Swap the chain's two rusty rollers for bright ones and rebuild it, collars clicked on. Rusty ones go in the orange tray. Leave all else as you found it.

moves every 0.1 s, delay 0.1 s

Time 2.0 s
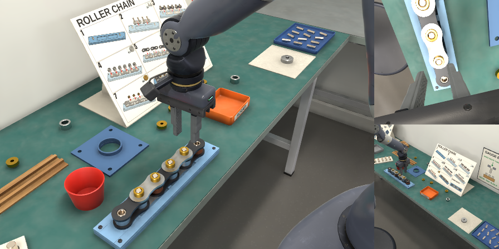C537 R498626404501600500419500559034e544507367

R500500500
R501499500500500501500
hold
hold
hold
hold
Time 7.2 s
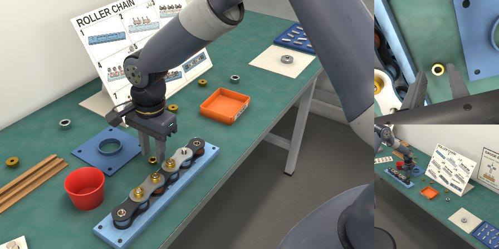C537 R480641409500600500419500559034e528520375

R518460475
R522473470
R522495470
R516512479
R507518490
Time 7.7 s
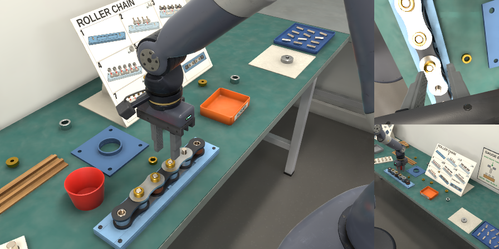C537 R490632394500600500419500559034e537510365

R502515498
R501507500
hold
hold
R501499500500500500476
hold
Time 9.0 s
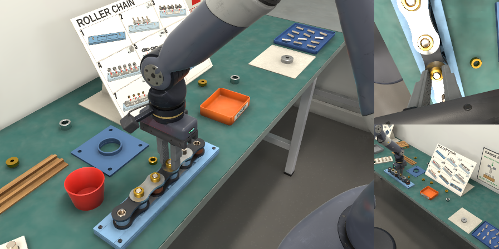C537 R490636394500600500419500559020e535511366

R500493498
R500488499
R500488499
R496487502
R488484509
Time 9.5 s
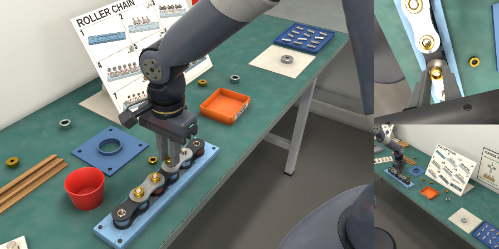C537 R489632393500600500419500559020e537509365

R479494515
R472516520
R472534520
R481542514
R490538508
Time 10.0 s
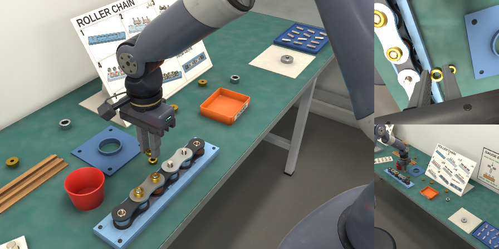C537 R477639402501600500419501559020e525522373

R497527503
R500514501
R501505500
hold
hold
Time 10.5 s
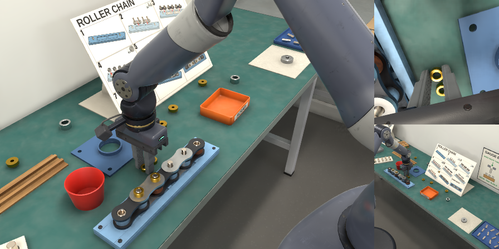C537 R475649404500600500419500559020e521526375

R501502500500500500515
R501502500500500500514
hold
R501500500
R501496500
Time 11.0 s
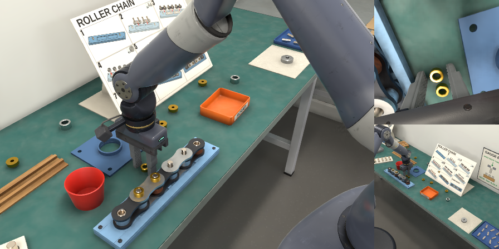C537 R475650404500600500419500559034e521527375

R501490500
R502480498
R503469495
R506461488
R510459479
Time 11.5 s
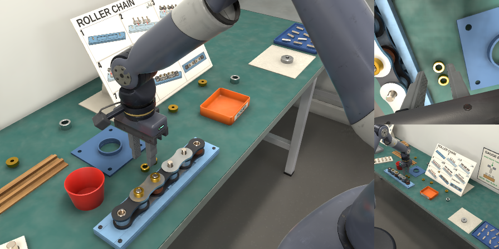C537 R476637401500600500419500559034e527518370

R514463469
R516469462
R515489466
R510519478
R506532489
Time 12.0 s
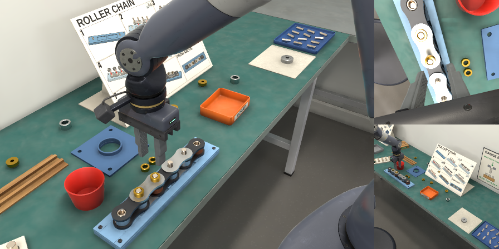C537 R482629385500600500419500559034e535509360

R503526496
R501514500
R501506500
hold
hold
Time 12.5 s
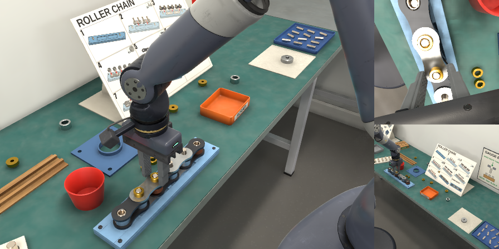C537 R483637384500600500419500559034e531512361

hold
R501499500500500500476
hold
hold
hold
hold
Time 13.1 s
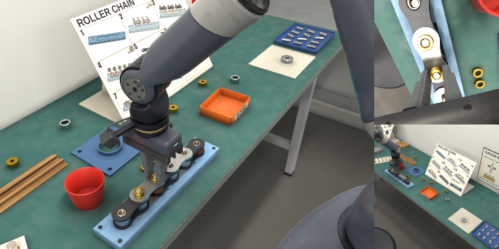C537 R483637384500600500419500559020e531512361

hold
R501499501
R502498502
R502496502
R502492502
R502488502
R502487501
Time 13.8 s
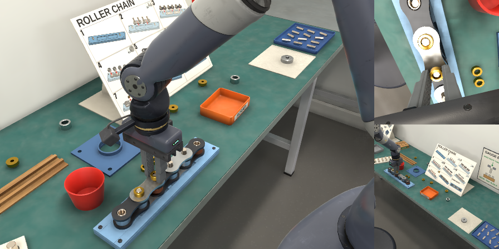C537 R483634384500600500419500559020e532511361

R497485505
R489484510
R480494518
R473515525
R474533524500501501500
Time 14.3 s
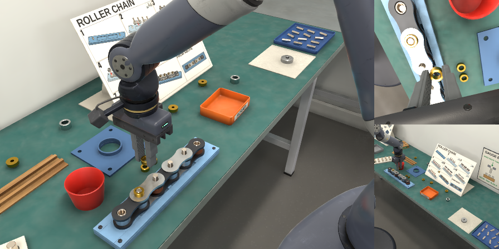C537 R475632392501600500419501559020e529515365

R481543517
R490539509
R497528504
R500514501
hold
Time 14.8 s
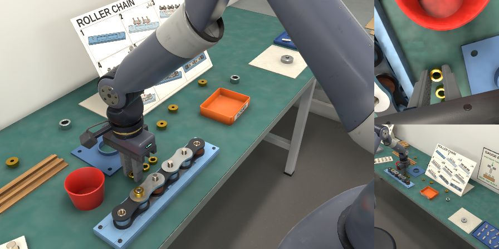C537 R469649397500600500420500560020e518527371

hold
R501501500500500500515
R501501500500500500514
hold
R501500500
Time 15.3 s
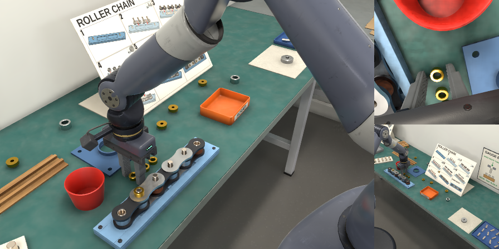C537 R469650397500600500420500560034e518527371

R501498500
R501493500
R501485500
R501473499
R502462497
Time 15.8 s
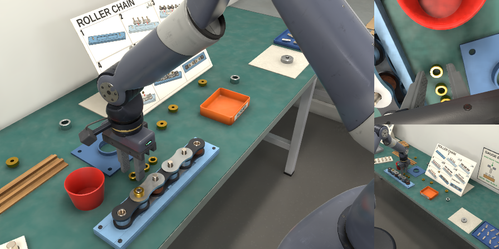C537 R469643397500600500420500560034e521524370

R505456488
R508458477
R511470463
R514485455
R513508461
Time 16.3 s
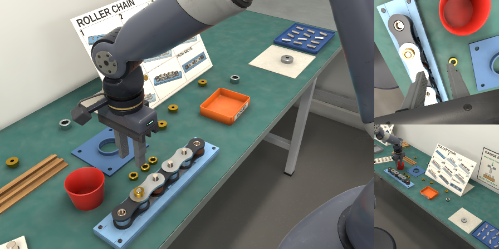C537 R473626382500600500420499560034e532511358

R510525471
R505527485
R502520496
R501510500
hold
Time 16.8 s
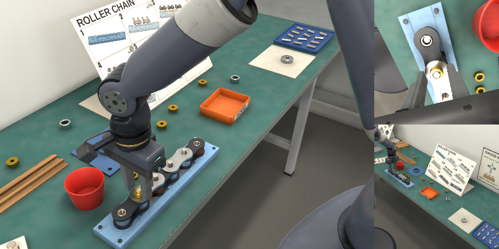C537 R475637374500600500420500560034e527514356

R501499500
hold
R501499500500500500476
hold
hold
hold
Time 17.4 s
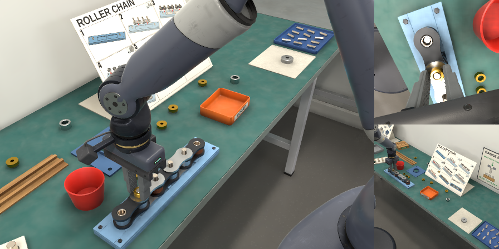C537 R475637374500600500420500560020e527514356

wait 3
R501499499
R500497498
R500494498
R500490499
R500488500
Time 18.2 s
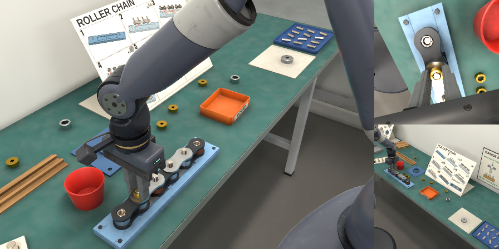C537 R475635373500600500420500560020e528513356

R499488501
R495486509
R490488518
R484506527
R480526533
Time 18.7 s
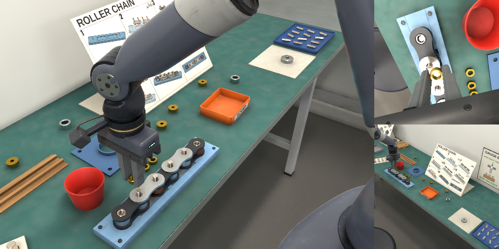C537 R471630379500600500420500560020e527514359

R482538529
R488539521
R495531511
R499521503
R501509500
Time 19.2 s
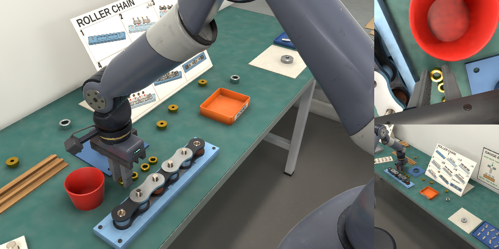C537 R464648390500600500420500560020e516528367

hold
R501501500500499500500
hold
hold
R501501500500500500514
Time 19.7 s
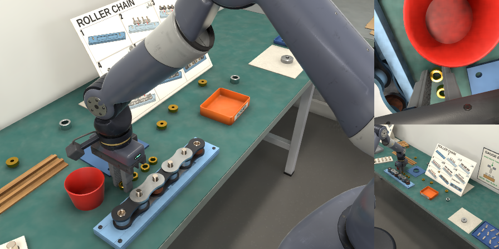C537 R464649390500600500419500559020e516528367

hold
hold
hold
R501499500
R501493500
R501485500500500501510
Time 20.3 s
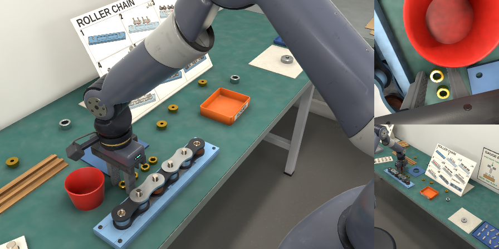C537 R464649390501600500419500559034e516528367

R501472500
R504462498
R515462490
R527470481
R534486475
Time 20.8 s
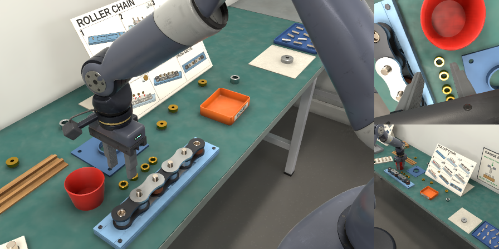C537 R468633387499600500419499559044e527515361

R534503475
R522516485
R507520495
R501514500
hold
